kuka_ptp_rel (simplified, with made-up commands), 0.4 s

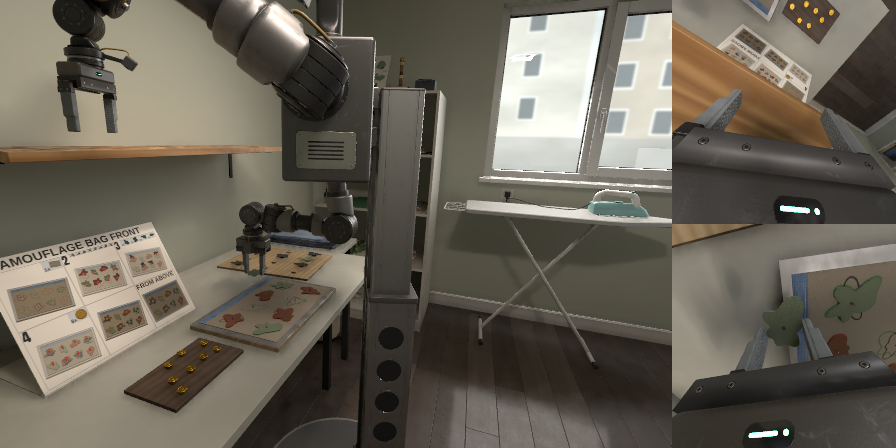R joints -13 -5 13 114 -9 -100 -81, 314 -300 65, 0 0 -100, -97 24 0, 49. L joints 125 8 -113 84 -78 36 163, 550 99 539, 0 0 -100, 0 100 0, 110. Torso joints 879. Base. Camera 14 881 524, 1 -97 -23, -100 -2 2

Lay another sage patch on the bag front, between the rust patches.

R: PTP_REL {A1 -7.05, A2 1.29, A3 -10.20, A4 4.18, A5 -9.85, A6 1.80, A7 -14.41}
R: GRIP(38.8)
L: PTP_REL {A1 -0.07, A2 -0.02, A3 -0.04, A4 -0.05, A5 0.03, A6 -0.03, A7 -0.02}
